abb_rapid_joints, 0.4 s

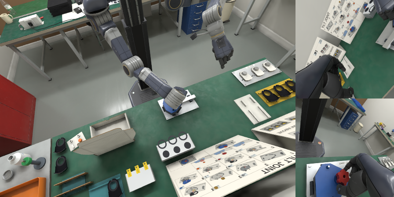R joints -16 65 -8 27 41 -108 -113, 520 31 76, 0 0 -100, -76 65 0, 24, tips 15 19 124, 15 73 126, 7 44 74, -10 40 66, -21 39 60. L joints 73 88 -87 119 53 -72 32, 470 310 208, 7 34 -94, -98 20 0, 32, tips 15 -15 124, 15 -79 125, 6 -44 74, -10 -40 66, -21 -39 60. Torso joints 582. Base. Camera 869 -184 778, -51 9 -85, 34 93 -11
T_ROB_R: MoveAbsJ [-16.4,64.8,-8.2,27.0,41.0,-108.5,-113.0], vmax, fine, tool0;
T_ROB_R: g_MoveTo 24.0;
T_ROB_R: Set_thumb [15.2,19.4,124.3];
T_ROB_R: Set_index [14.9,73.2,125.6];
T_ROB_R: Set_middle [6.6,43.5,74.4];
T_ROB_R: Set_ring [-9.6,40.1,65.8];
T_ROB_R: Set_little [-20.9,39.2,59.6];
T_ROB_L: MoveAbsJ [73.1,88.3,-87.3,118.7,53.4,-72.3,32.0], vmax, fine, tool0;
T_ROB_L: g_MoveTo 31.6;
T_ROB_L: Set_thumb [15.3,-14.8,124.3];
T_ROB_L: Set_index [15.3,-79.3,125.3];
T_ROB_L: Set_middle [6.0,-43.5,74.2];
T_ROB_L: Set_ring [-9.7,-40.4,65.9];
T_ROB_L: Set_little [-21.0,-38.9,59.5];
Set_torso [581.6];
Set_base [0.0,0.0,0.0];

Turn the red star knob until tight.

T_ROB_R: MoveAbsJ [-16.3,47.1,1.6,59.0,36.3,-99.9,-76.6], vmax, fine, tool0;
T_ROB_R: g_MoveTo 5.6;
T_ROB_R: Set_thumb [15.4,27.4,123.4];
T_ROB_R: Set_index [15.9,62.8,123.8];
T_ROB_R: Set_middle [6.6,43.5,73.7];
T_ROB_R: Set_ring [-9.7,40.4,65.1];
T_ROB_R: Set_little [-20.7,39.2,58.6];
T_ROB_L: MoveAbsJ [73.1,88.4,-87.1,118.6,53.6,-72.3,31.9], vmax, fine, tool0;
T_ROB_L: g_MoveTo 31.4;
T_ROB_L: Set_thumb [15.3,-14.7,124.3];
T_ROB_L: Set_index [15.4,-78.6,125.4];
T_ROB_L: Set_middle [6.0,-43.7,73.6];
T_ROB_L: Set_ring [-9.8,-40.4,65.0];
T_ROB_L: Set_little [-20.7,-38.8,59.5];
Set_torso [580.5];
